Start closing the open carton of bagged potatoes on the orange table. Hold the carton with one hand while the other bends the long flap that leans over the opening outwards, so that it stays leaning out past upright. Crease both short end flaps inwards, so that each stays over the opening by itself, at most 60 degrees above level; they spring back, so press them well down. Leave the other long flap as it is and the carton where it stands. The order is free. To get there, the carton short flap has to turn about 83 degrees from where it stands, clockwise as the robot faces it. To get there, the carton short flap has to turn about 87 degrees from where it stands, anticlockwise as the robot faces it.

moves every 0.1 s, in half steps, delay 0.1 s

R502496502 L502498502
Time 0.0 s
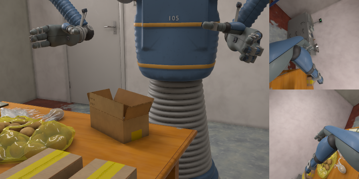C515 R412526595517499401402504483153t526483696i537667699m507668700r478668694e380452707 L580525519424487436442470576154t526517696i537333699m507332700r478331694e662441577

R504498501 L496498499497502497500
R506502499502498502500 L484500493492504491500
R511508496 L466504487486508485500
R514516491505494503500 L451506480480512476500
R521524485507494505500 L438508477475516471500
R525532482511490506500 L431506476474518467500
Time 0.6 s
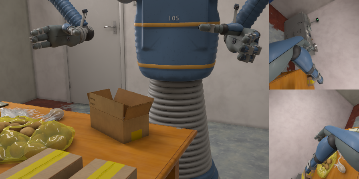C515 R413528594518500402402504482153t526483696i537667699m507668700r478668694e380454707 L576526518421489440443478579154t526517696i537333699m507332700r478331694e657441576

R532540479514490507500 L427506477472518467500
R537546474516486507500 L426504479472516465500
R541552471516486509500 L426504481472516465500
R540554469516484509500 L425500483474516465500
R542556468518484508500 L425500483474516465500e412492499
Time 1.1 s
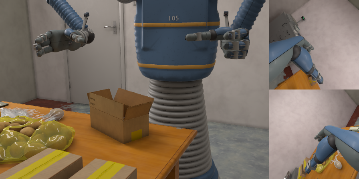C515 R419536590524509403403501476153t526483696i537667699m507668700r478668694e379458703 L561528514413497451451506587154t526517696i537333698m507332700r478331694e642442573

R544558468519484510500 L423500486474516465500e410492501
R544558468521484510500 L422502488472516465500e413492502
R544558466521484510500 L422502490472516465500e413494504
R544556466521484510500 L423502492472516465500e415496506
R544556466519484510500 L419502495472516467500e414492510
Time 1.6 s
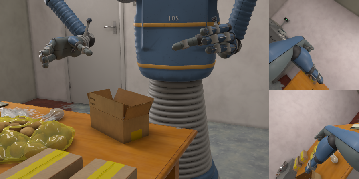C515 R427549583533521408406499466153t526483696i537667699m507668700r478668694e381459691 L546530511408510461466532589154t526517696i537333698m507332700r478331694e626440573

R544556466519486510500 L417504495472516467500
R546558466519486510500 L416506498472516467500
R544556466518486508500 L416506500472516465500
R546556466521484510500 L414508500472516465500
R544556466521484510500 L413510504474516465500
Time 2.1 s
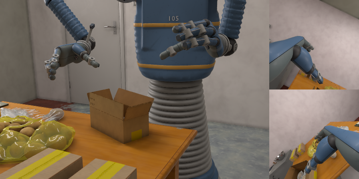C515 R435561576540533414410497457153t526483696i537667699m507668700r478668694e385459676 L529532510408524469486554583154t526517696i537333698m507332700r478331694e611438575

R544556466519484510500 L411512505472516465500
R544558466519486510500 L411514507472516465500
R544556466519486510500 L409516507472516465500
R546556466519486510500 L408520510472516465500
R546554466519486510500 L406522510472516465500e437512520
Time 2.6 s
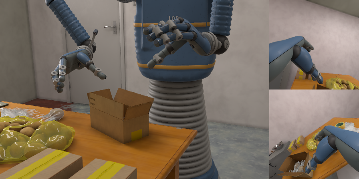C515 R444574570545545423415498448153t526483696i537667699m507668700r478668694e391459662 L512536511412540474510569572154t526517696i537333698m507332700r478331694e596437580

R542552466518486508500 L404526510472516465500e450516515
R538550469516488509500 L404528512472516465500e467518507
R535542474514490507500 L403532515472516467500e483526497
R530536477512492508500 L403534515472516467500e494530491
R525528484510492506500 L409534515473516469500e501534487
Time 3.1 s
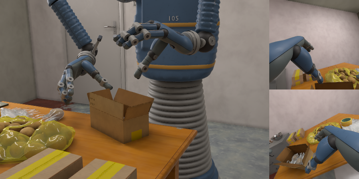C515 R451585564549555433420499440153t526483696i537667699m507668700r478668694e398460649 L494543512420555475535575556154t526517696i537333698m507332700r478331694e586438583

R518520488507494505500 L423530512478512474500e494532491
R513510493 L447520509484508481500e489526496
L471508506
L489500504495502497500
R502496502500500502500
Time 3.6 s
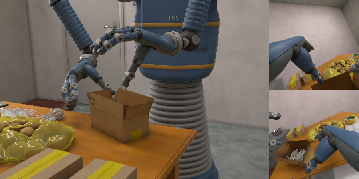C515 R455590561550559437422500437153t526483696i537667699m507668700r478668694e402460644 L480549514428564473552575542154t526517696i537333698m507332700r478331694e585441582

hold
hold
L503498503
hold
R502496502
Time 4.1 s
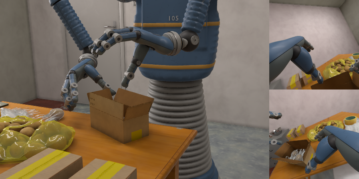C515 R455590561550560438422500437153t526483696i537667698m507668700r478668694e402459644 L479550514428564473552575541154t526517696i537333698m507332700r478331694e585441582

R505494503 L505494505
hold
L505494505
hold
R502496502
hold
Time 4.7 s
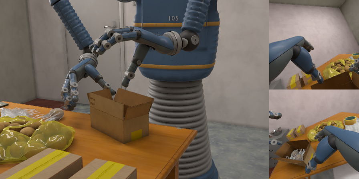C515 R455589561550560438422500437153t526483696i537667699m507668700r478668694e402459644 L479549514428564473552575541154t526517696i537333698m507332700r478331694e585441582

hold
R510506492
R521516481
R534530468
R542538458
R545544453
R547546451
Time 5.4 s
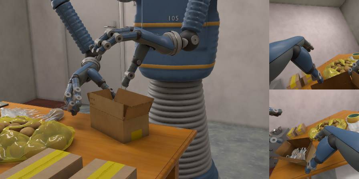C515 R459594556550560438422500437153t526483696i537667698m507668700r478668694e405463639 L480549514428564473552575541154t526517696i537333698m507332700r478331694e585441582

R544542456
R539536463
R526522476
R514510489
hold
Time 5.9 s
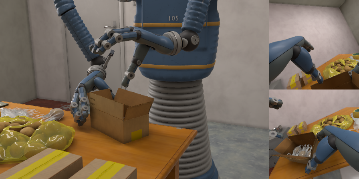C515 R466602549550560438422500437153t526483696i537667698m507668700r478668694e413471631 L479549514428564473552575541154t526517696i537333698m507332700r478331694e585441582

hold
hold
Rt500508502i500492501m500492500r500492500 L497506503
Rt500511502i500489501m500488500r500488500 L488516503
Rt500510501i500487501m500488500r500488500 L474534504e502558481
Rt500512500i500489500m500488500r500488500 L462546504e501576477
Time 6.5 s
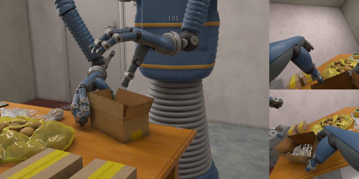C515 R467602548550560438422500437144t527489698i537659700m507661700r478661694e414472630 L479550514428564473552575541154t526517696i537333698m507332700r478331694e585442582

Rt500510500i500488500m500488500r500488500 L459554501e498582480
Rt500511500i500489500m500488500r500488500 L463556500e487584486
Rt500501500i500500499m500499500r500494500 L471554496e484580491
Rt500504500i500500501m500501500r500497500 L476550493
Rt500507501i500498501m500501500 L482544492
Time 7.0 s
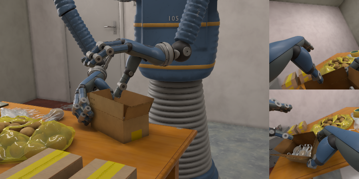C515 R467602548550560438422500437116t527503698i537644700m507645700r478644694e414472630 L471561514428564474552575541154t526517696i537333698m507332700r478331694e584454580

Rt500509501i500495501m500498500r500499500 L488536490500498500500
Rt500508501i500495500m500497500r500498500 L493522495
L498510498
Rt500507500i500495500
hold
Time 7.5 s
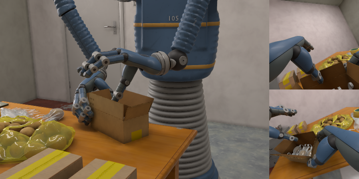C515 R467602548550560438422500437114t526505699i537645700m507646700r478642694e413472630 L468568512428564473552575541154t526517696i537333698m507332700r478331694e582462579

hold
Rt500508500i500494500m500497500r500499500
hold
R502496502
L502496502
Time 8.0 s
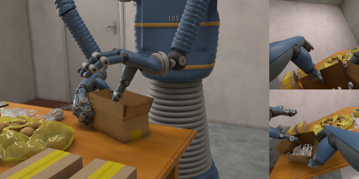C515 R467602548550560438422500437113t526505698i537644700m507645700r478641694e414472630 L468568512429565473552575542154t526517696i537333698m507332700r478331694e582462579

L504494499
hold
hold
L502496502
hold
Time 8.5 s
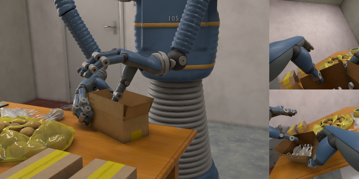C515 R467602548550560438422500437113t526505698i537644700m507645700r478641694e414472630 L468568512429565473552575542154t526517696i537333698m507332700r478331694e582462579

hold
R502496502500500500500 L496492499
L488488492
L481484486e496524499
L476482483e499528496
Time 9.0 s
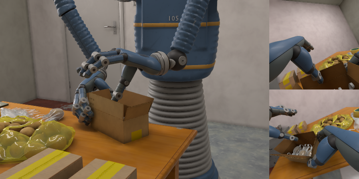C515 R467602548550560438422500437113t526505698i537644700m507645700r478641694e414472630 L468567512428564473552575542154t526517696i537333698m507332700r478331694e582462579

L473484481e509534492
L475486481e505538493
L477490480498500502500e501544496
Rt501509501m500497500r500499500 L484492483e494540499
L499484488e502522498
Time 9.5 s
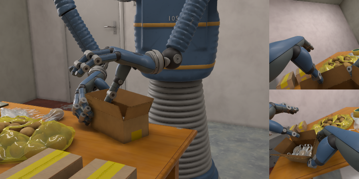C515 R467602548550560438422500438113t526505698i537644700m507645700r478641694e414472630 L462566508429565473552574542154t526517696i537333698m507332700r478331694e583465578

L517474492
L534464495
L540464497
L531472500
hold
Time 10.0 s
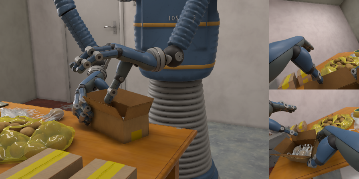C515 R467602548550560438422500437113t526506698i537644700m507645700r478640694e414472630 L465562506428564473551575541154t526517696i537333698m507332700r478331694e585462578

L509490502
hold
hold
hold
hold
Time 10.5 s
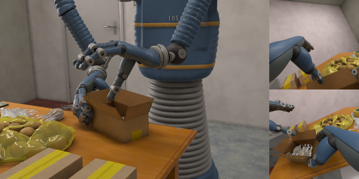C515 R467602548550560438422500437113t526506698i537644700m507645700r478640694e414472630 L467560505428564473551575541154t526517696i537333698m507332700r478331694e586460577

Rt501507500i500495500m500498500 L512492497
Rt500503500i500498500m500499500 L523490491
Rt500499500i500501500m500501500r500501500 L544484478
R501494504t500498500i500502500m500502500r500502500 L563480468502502500500
R496486511t500497500i500504500m500504500r500504500 L579476458
R488478521t500496500i500504500m500505500r500505500 L588474452504504501500
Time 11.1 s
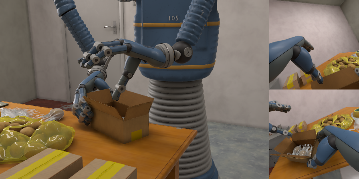C515 R467602548550560438422500437117t526503698i537646700m507647700r478641694e414472630 L473558502428564473551575541154t526517696i537333698m507332700r478331694e589458576

R478466531t500489500i500512500m500511500r500515500 L592474454
R470460539t501489501i500513501m500518500r500518500 L592474452
R461452539499500504500t501488499i500512500m500516500r500521500 L584484455502502502500
R456446534496500511500t500489498 L576496461
R451442519492502522500i500505498 L559518469502502500500
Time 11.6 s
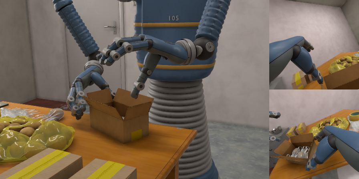C515 R461596554549561437422499438149t527489698i537663700m507666700r478665694e409467635 L489554493427564476552575542154t526517696i537333698m507332700r478331694e599455573

R445440502489502533500 L546540476502502500500
R446442489486504540500 L531556483
R449444480485504542500 L518566490
R453446480485504544500 L508560498
R455448479485504544500 L500550508
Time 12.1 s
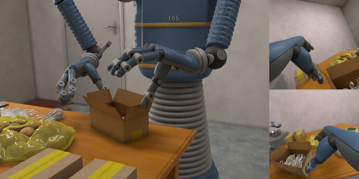C515 R450586554534565432423478440153t526482696i537662700m507668700r478668694e409458636 L496563488427565478553574542154t526517696i537333698m507332700r478331694e603463571

R462448475485504542500 L488528521
R469452472484504538500 L479508533
R490456463488502529500 L469496546
R513460454492502520500 L464490551500500500500
R533468446 L461492555
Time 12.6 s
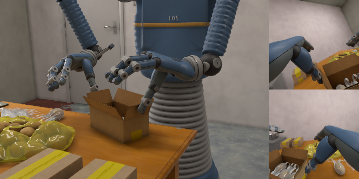C515 R442577548517565426431454444153t526482696i537661700m507668700r478668694e414455632 L493568493427564477552574542154t526517696i537333698m507332700r478331694e601467571

R546474439 L460494554
R550486438 L464500551
R553494442 L468506544
R543506452 L475510536
R537512461 L480514529
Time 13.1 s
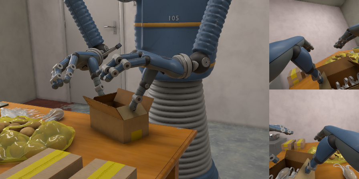C515 R450574536514565425432451445153t526482696i537661700m507668700r478668694e421454626 L485568502427564477552574542154t526517696i537333698m507332700r478331694e597464573

R527518472 L485516524
R522518479 L488518521
R514514489
R509508494
hold
